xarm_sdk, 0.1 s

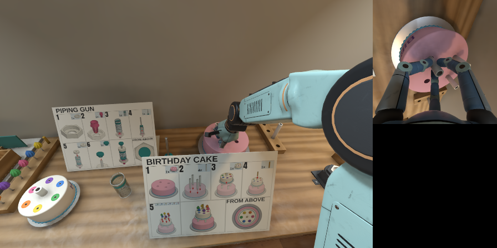R 511 -4 925, 41 2 -91, 86 -35 38, 13, tips 0 -14 146, 11 7 146, -15 8 146. Base. Head -6 42. Camera 60 202 1445, 73 -7 -67, -10 -100 0
arm.set_servo_cartesian([511.1, -3.6, 925.2, 157.4, -9.4, 72.0])
arm.set_gripper_position(79)
arm.move_thumb(0.0, -13.7, 145.6)
arm.move_index(11.4, 6.6, 145.8)
arm.move_middle(-14.7, 8.3, 146.0)
base.move(0.0, 0.0, 0.0)
head.move(-5.6, 42.4)

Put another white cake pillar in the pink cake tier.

arm.set_servo_cartesian([510.9, -3.6, 922.2, 157.3, -9.4, 72.0])
arm.set_gripper_position(0)
arm.move_thumb(-0.5, -7.9, 143.0)
arm.move_index(3.0, 3.4, 141.9)
arm.move_middle(-5.5, 3.7, 141.5)
